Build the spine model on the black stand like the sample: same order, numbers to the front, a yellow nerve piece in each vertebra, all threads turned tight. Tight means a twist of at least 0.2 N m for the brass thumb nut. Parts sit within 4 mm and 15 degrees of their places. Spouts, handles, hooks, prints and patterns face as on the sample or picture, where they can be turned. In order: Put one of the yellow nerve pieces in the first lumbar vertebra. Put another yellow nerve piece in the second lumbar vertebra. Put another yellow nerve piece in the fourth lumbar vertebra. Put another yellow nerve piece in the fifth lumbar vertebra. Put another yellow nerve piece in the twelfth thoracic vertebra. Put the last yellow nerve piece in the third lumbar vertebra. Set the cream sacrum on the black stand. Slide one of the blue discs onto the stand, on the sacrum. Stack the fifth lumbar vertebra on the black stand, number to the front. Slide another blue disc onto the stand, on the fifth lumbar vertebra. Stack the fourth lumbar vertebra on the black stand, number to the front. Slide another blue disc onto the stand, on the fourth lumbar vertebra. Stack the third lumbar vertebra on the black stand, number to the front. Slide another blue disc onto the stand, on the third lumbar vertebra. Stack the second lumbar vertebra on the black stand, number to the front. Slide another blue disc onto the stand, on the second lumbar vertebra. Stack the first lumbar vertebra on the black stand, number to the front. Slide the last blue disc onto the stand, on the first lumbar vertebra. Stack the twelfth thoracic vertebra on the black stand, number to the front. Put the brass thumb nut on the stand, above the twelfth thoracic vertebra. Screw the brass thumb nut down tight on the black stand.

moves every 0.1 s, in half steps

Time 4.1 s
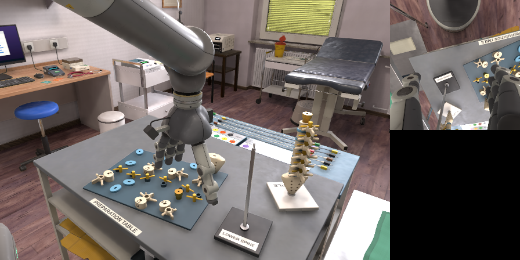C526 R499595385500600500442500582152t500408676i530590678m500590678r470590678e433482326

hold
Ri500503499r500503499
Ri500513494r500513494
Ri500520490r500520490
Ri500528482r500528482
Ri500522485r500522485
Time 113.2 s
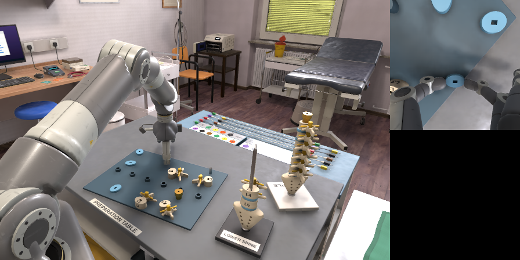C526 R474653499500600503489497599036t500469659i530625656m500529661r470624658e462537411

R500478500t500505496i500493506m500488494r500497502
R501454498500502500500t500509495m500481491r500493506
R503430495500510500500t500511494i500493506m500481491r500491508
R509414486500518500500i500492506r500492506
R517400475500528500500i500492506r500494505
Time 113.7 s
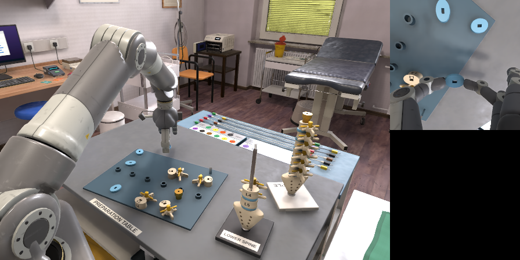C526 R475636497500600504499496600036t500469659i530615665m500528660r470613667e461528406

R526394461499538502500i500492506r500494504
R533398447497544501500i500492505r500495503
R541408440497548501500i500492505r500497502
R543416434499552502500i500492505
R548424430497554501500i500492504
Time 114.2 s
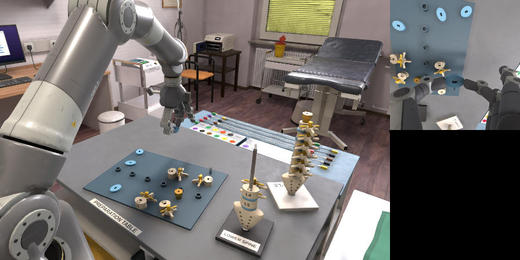C526 R486610482501600504543496590036t500469659i530604672m500528660r470605672e459508392

R549432426498554499500
R549440426498554499500
R551444423497556501500i500495502
R555448420497558501500
R557452419497558501500
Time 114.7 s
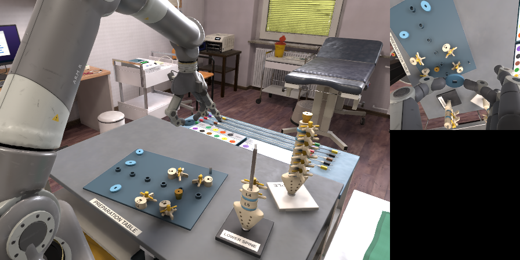C526 R500594461503600502583496556036t500469659i530596676m500528660r470605672e457495376

R556456418499556502500
R556460418500556500500
R556462416498556499500
R560464414497556501500
R563468413497554501500
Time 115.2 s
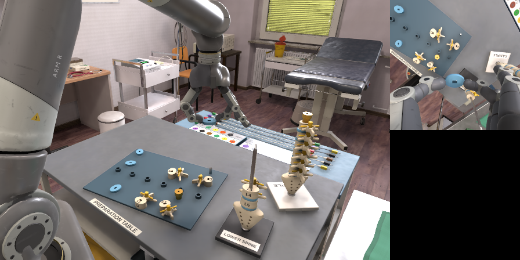C526 R516583437503600500600497505036t500469659i530595676m500528660r470606672e455488363

R563470411498552499500
R563472408498548499500
R564476405497546501500
R567480404499542502500
R562488410500536500500
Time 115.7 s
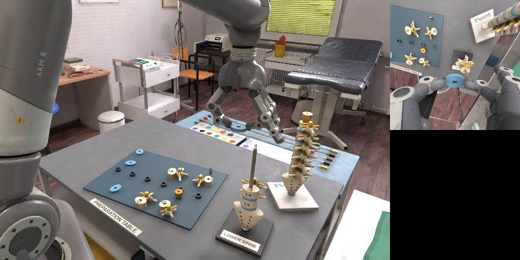C526 R534577411502600499592498462036t500469659i530595676m500528660r470606672e456485354

R555494420498528499500
R539504443498518499500
R526512466498508499500
R510510485
R502504496
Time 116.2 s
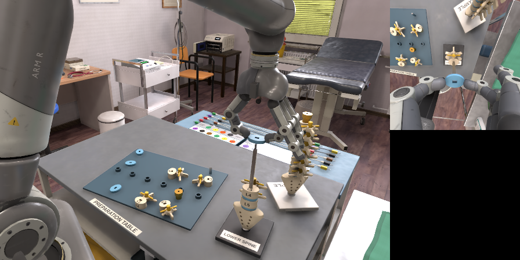C526 R541578400502600498587497451036t500469659i530595676m500528660r470606672e458484351

hold
hold
R499508502
R499518502497500501500
R499522502
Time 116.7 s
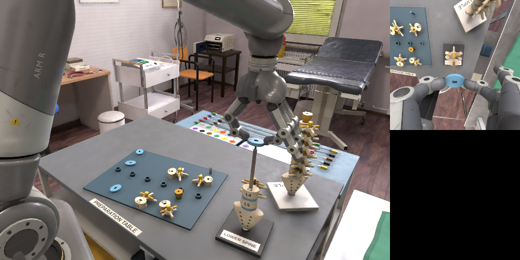C526 R541580400502600497587497451036t500469659i530595676m500528660r470606672e459485352

R500520500500500500500
R501518498
R500518500
R500522500499500502500
R500526500496500503500
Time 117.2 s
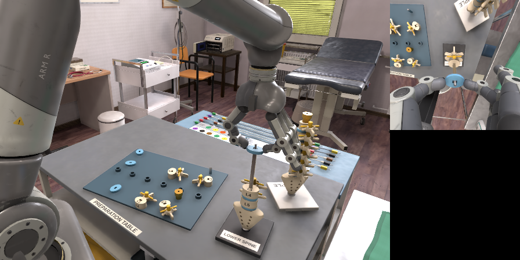C526 R541586400501600496587497451036t500469659i530595676m500528660r470606672e460486354

R502534501488500505500
R501542503480500510500
R501552503472500515500
R503558504466500519500
R503562504466500519500
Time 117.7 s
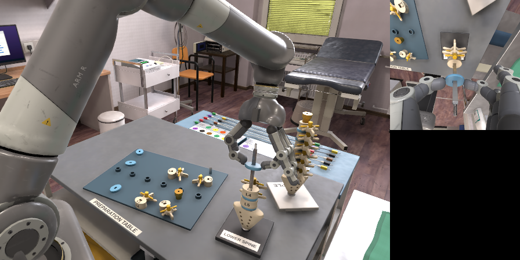C526 R541599401488595473588497452036t500469659i530595676m500528660r470606672e470495368

R501560503471500515500
R500548500482500509500
R500538500493500505500
R500530500499504502500
R501526498500508500500
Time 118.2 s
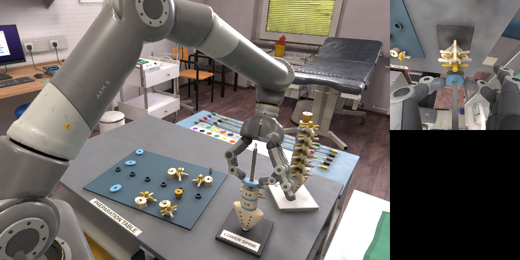C526 R541611401481591462587497450036t500469659i530595676m500528660r470606672e478507379

R501520498500510500500
R501516498500508500500
R501510498
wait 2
Rt500511495m500485493r500503498
Rt500505503i500504498m500491502r500505496
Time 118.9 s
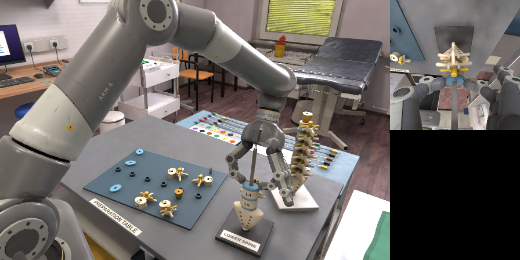C526 R541614401479591463584497447036t500469658i530595676m500528660r470606672e480508379

Rt500483518i500514493m500514517r500510493
Rt500456521i500517491m500545521r500517487
R498504499t500442514i500521487m500560514
Rt500453502i500516489m500544502r500508493
Rt500477497i500512490m500521497r500505496
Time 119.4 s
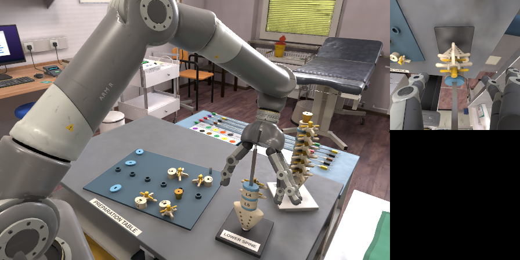C526 R541614401479591463584497447140t500418679i530618663m500581681r470620661e480508380

Rt500489496i500507494m500510497r500505496
Ri500505496m500506499r500505496
R501498503t500501499i500504496m500497499r500504496
R505492512t500510500m500488500
R512486526t500511500
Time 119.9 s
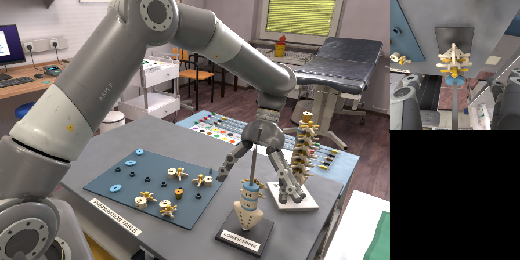C526 R542613402479591463584497447148t500412676i530622660m500583679r470622660e480509380

R512480548t500511499m500489499
R505476567t500508499m500489499
R489478582t500507500m500489500
R470482588t500506500m500488500
R453488588t500507500m500487501
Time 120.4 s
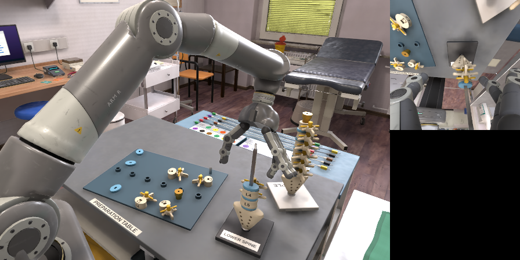C526 R540607420479591463584497447117t500426676i530620661m500566678r470620661e481516387

R442492583t500508499m500488500
R443498568t500508499m500488500
R450502553502504501500t500508500m500488500
R455506543504510497500t500509500m500488500
R457508539506518496500t500510500m500495500
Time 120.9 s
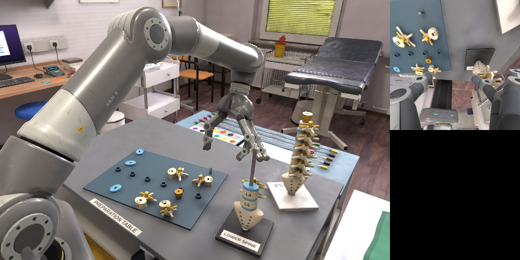C526 R526607438479591464583497444088t500436676i530620661m500548678r470620661e475519393

R448508543510530494500t500510500m500495500
R441512547511538492500t500510500
R438514545512544490500t500510500
R437518543511546487500t500505500m500499500
R439520539510548485500t500503500i500504497m500492499r500504497
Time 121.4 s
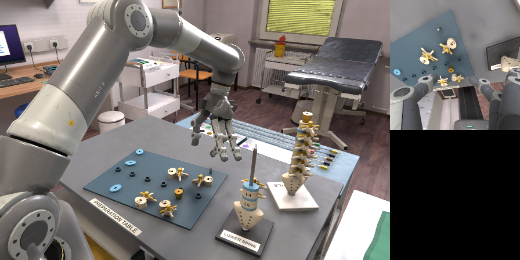C526 R510611451477595480557497418071t500449676i530620661m500543678r470620661e465513393

R440522537510550485500t500503500i500505496m500499500r500505496
R440526535508550484500t500505500m500501500
R442530536506548483500t500505500
R440536535504548482500m500502500
R442542532503548484500
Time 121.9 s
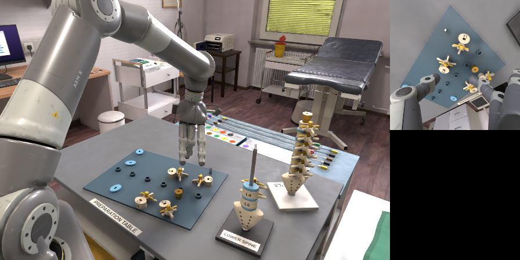C526 R494619461487599495513497401066t500454676i530623658m500542678r470623658e449507394

R446550529502546483500
R454556526499540484500i500502498r500502498
R464558520499532488500
R476556513500524491500
R488544505500514496500
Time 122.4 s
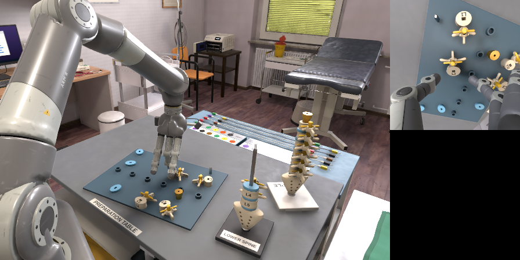C526 R483634467498600497478497402065t500454676i530623659m500542678r470623659e436513401

R495530502499506497500
R500516500
hold
hold
R500510500t500504500i500502498m500496500r500502498
